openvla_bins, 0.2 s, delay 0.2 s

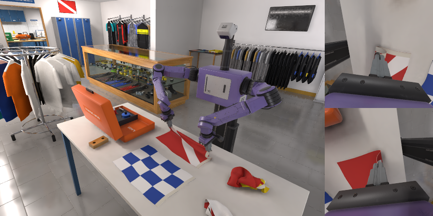R 59 133 1399, 22 81 55, 77 -49 40, 3. L 282 252 1117, 21 80 56, -77 49 -41, 2. Base. Camera 776, 2 -91 -41

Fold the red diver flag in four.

122 138 127 134 129 121 0 119 140 127 134 131 122 12 128 128 128
